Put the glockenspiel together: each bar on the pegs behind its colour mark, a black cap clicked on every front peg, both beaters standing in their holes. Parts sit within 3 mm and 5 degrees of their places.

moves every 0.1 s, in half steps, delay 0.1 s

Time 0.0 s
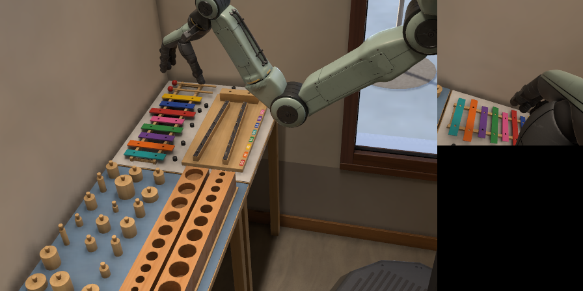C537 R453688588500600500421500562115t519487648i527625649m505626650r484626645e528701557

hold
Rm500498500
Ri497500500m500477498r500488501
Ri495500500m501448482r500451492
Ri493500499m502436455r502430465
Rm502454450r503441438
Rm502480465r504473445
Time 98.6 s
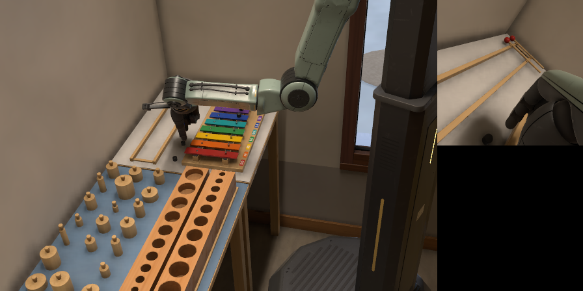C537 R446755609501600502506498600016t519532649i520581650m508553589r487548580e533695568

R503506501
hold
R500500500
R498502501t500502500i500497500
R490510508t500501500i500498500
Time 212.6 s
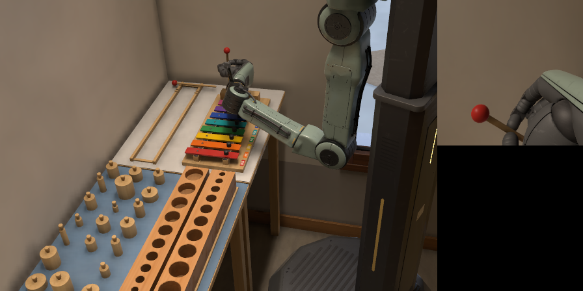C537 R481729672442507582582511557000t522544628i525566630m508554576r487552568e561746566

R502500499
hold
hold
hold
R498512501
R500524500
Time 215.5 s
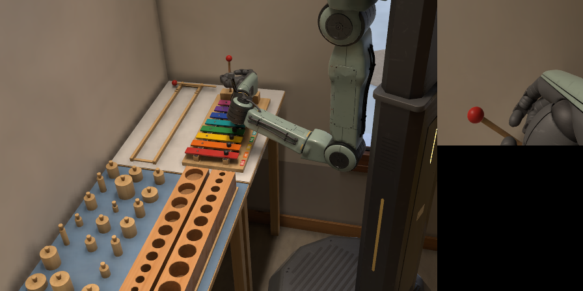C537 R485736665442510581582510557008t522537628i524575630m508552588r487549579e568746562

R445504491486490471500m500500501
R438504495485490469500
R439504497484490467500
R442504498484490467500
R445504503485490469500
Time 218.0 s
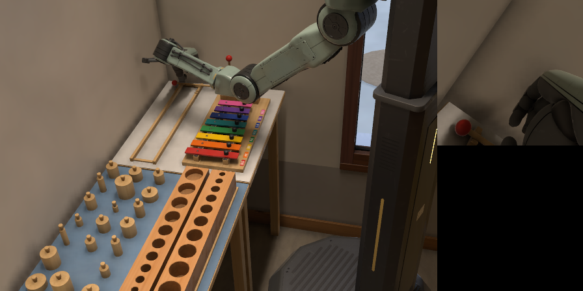C537 R442756702511597522527475593008t522537628i524575630m508552589r487549579e501712609

R499518498501500502500
hold
hold
R502508499
R502518499500502500500
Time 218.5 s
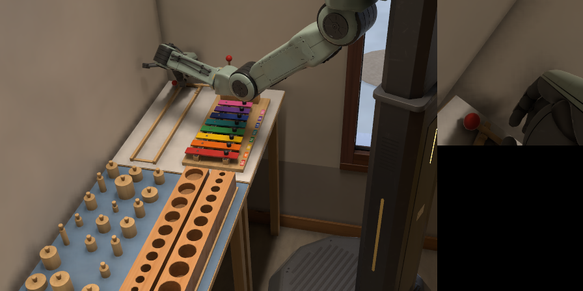C537 R441760703512597522527476593008t522537628i524575630m508552589r487549579e500712610

R502524499
R500522500
R500518500
R500512500
R500506500
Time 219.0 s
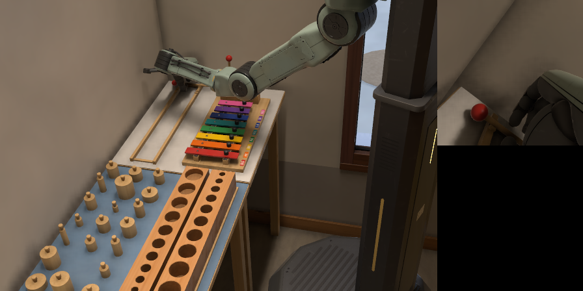C537 R442766702512597522527476593008t522537628i524575630m508552589r487549579e500711610

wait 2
Rt500501500i500499500
Rt500504500i500495500
hold
Rt500503501i501495500
Rt500502501i501495500
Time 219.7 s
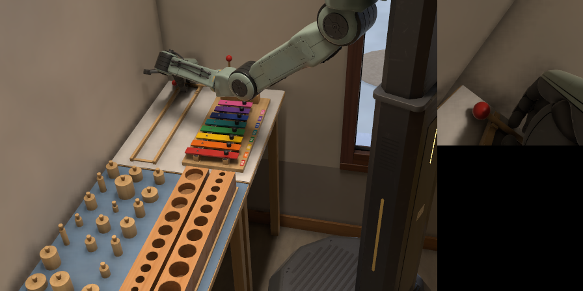C537 R442767702512597522527476593003t522540628i524571631m508552589r487549579e500711610

Rt500502500i501495500
Rt500503500i500495500
Rt500504500i499500500
Rt500501499i500499499
Rt501503498i501496498m500500497r500500498
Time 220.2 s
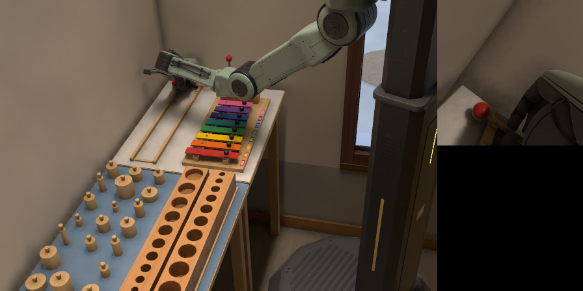C537 R442767702512597522527476593000t522543629i525567631m508552589r487549579e500711610

R500498500t501504497i501494497m500499496r500500496
R500484500
R502466499503500501500t500506497i501494497m500500496r500500497
R504448491505502504500t500506498m500500496r500500497
R507434480506504511500m500500496r500500497
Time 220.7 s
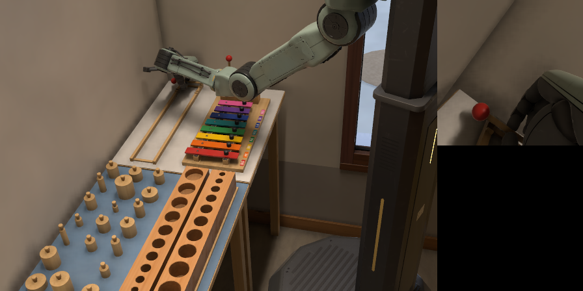C537 R442763702511597523528475593000t522543628i525565630m508552585r487549575e501712609

R510432469511508517500t501505498m500500496r500500497
R515442457516510521500m500500496r500501497
R519448451518512524500
R519448448517512527500m500501497r500501497
R519446448517512527500
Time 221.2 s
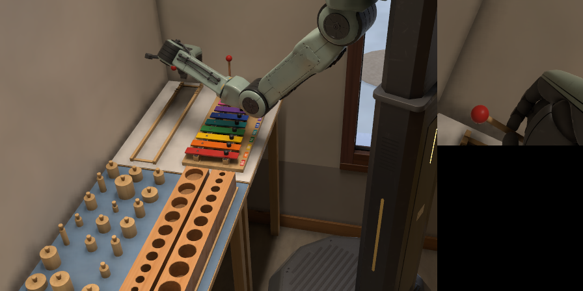C537 R445746693497594534539470587000t522543628i525565630m508552579r487550571e508723600

R519444446519512526500
R519446446519514526500m500501499r500502499
R519448448517514527500
R521452452517512527500
R525456454520512528500
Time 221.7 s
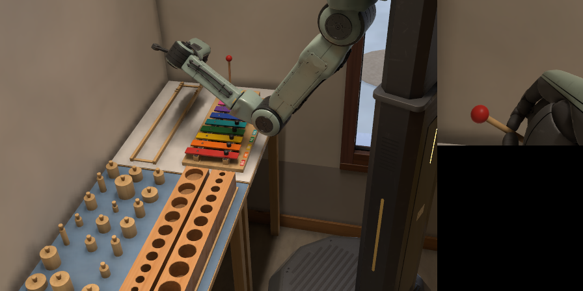C537 R449730680478584550556469576000t522543628i525565630m508554576r487552568e516732589

R527460458520514528500
R532466462520514528500
R535472465518512529500
R538476470517512527500
R544482476519514526500
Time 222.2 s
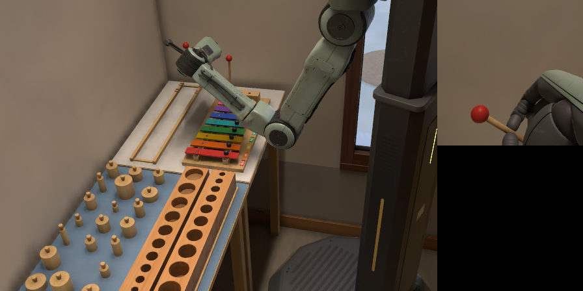C537 R457719669464565567572474564000t522543628i525565630m508554576r487552568e525738580

R548488480520514528500
R551496485520512528500
R559502491520512528500
R565510498520514528500
R570516503520514528500
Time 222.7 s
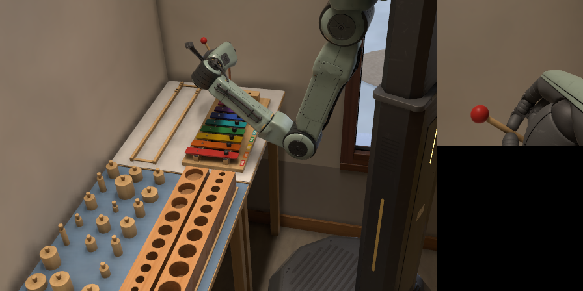C537 R471715665459541581585485551000t522543628i525565630m508554576r487552568e539743574

R572522506517512527500
R575522507517512527500
R573524508519514526500
R570526507519514526500
R554530507514510522500
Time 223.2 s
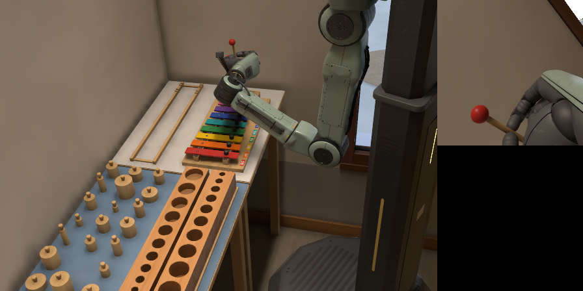C537 R491720667461515591592501539000t522543628i525565630m508554576r487552568e557746567

R530534504507506512500
R510528501
hold
R500502500500500500500
hold
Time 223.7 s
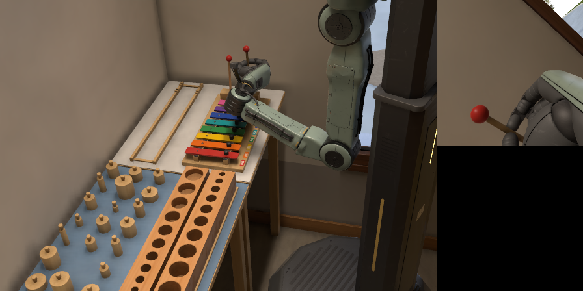C537 R499726668465505593593508535000t522543628i525565630m508554576r487552568e563746564

hold
R500502500497500504500
R498504501495500507500
R498504501
R500504500
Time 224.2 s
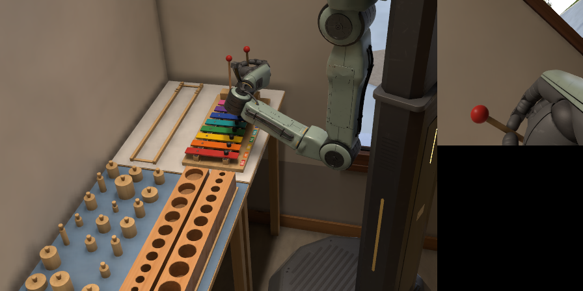C537 R499727668464506593593511535000t522543628i525565630m508554576r487552568e563746564

R500506500
R500508500
R500510500
R500510500
hold
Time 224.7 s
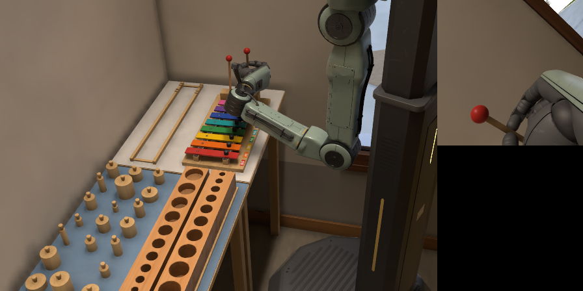C537 R499729668464506593593512535000t522543628i525565630m508554576r487552568e564746564

hold
hold
R500512500
R500526500
R500528500
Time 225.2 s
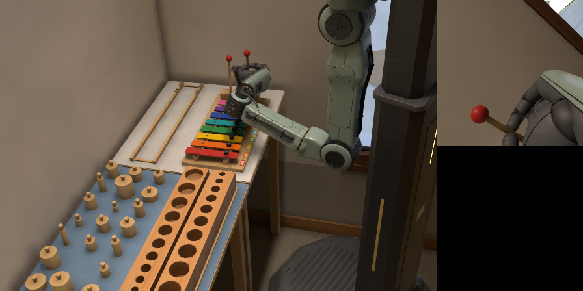C537 R499731668464506593593512535000t522543628i525565630m508554576r487552568e564746564

R501526497
R501518497
R500510500
R500504500
hold
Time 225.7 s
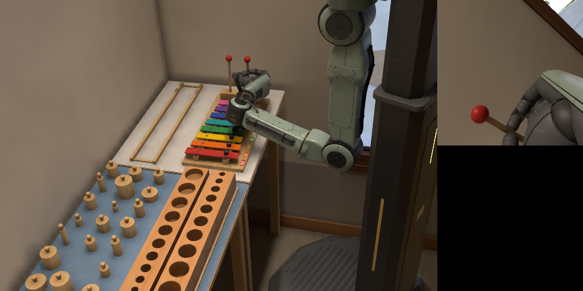C537 R499736668464506593593512535000t522543628i525565630m508554576r487552568e565746563

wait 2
Rt501503499i500497499
Rt499500500i500499500
R500502500t500499500i500501500
hold
Rt501499499i500501499
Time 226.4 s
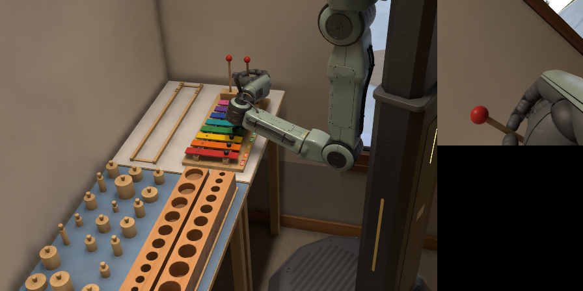C537 R499736668464506593593512535000t521542629i525566631m508554576r487552568e565746563

R500500500i500501500
Rt500495500i499506500m500500501r500500501
Rt500492500i499511500m500499506r500498505
Rt500489501i498512500m500500507r500497508
Rt500489501i498512500m500500507r500497508
Rt500489502i499510500m500500507r500499506
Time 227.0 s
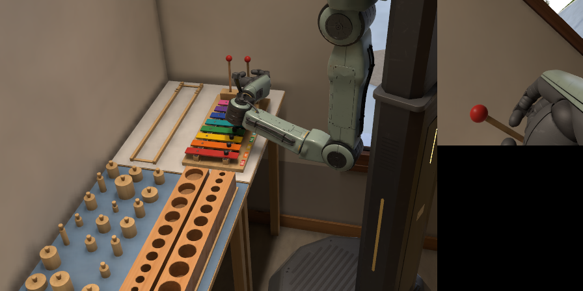C537 R499737668464506593593512535012t522534628i524577630m508553581r487550573e565746563

Rt500494500m500499506r500500504
Rt500499500r500500502
Rt500501499
R502500492
R508498477
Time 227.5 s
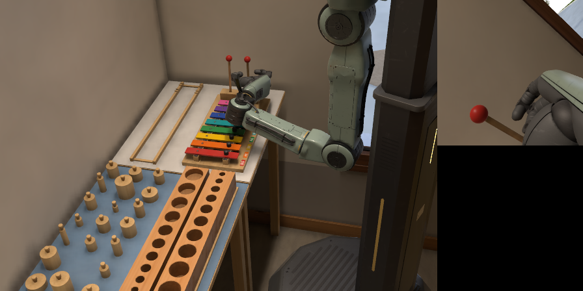C537 R499737668464506593593512535025t522525629i522587630m508552589r487549579e565746563

R513494457
R515492435
R508486423r500500501
R493478421
R486478433
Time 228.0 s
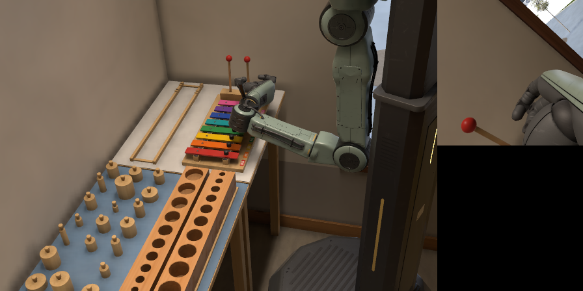C537 R502735654464506593593512535025t522526629i522587630m508552589r487549579e573746561

R485484451
R489490472
R496496489
R499498498500500500500
hold
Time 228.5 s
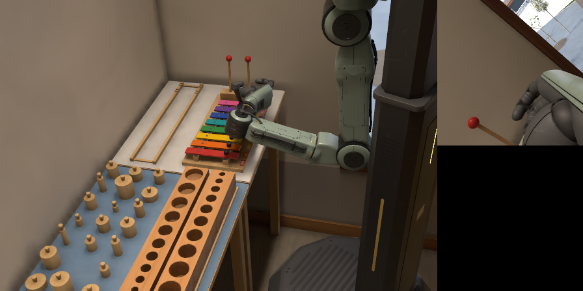C537 R499731642464506593593512535025t522526629i522587630m508552589r487549580e573746563

hold
hold
hold
hold
hold
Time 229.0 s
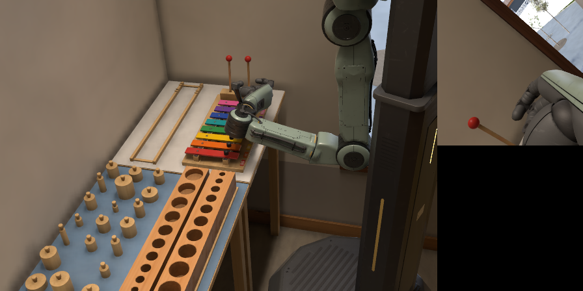C537 R499731642465506593593512535025t522526629i522587630m508552589r487549580e573746563

hold
hold
hold
hold
hold
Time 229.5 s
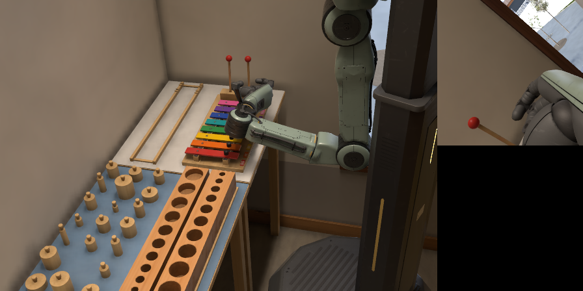C537 R499731642465506593593512535025t522526629i522587630m508552589r487549580e573746563

done
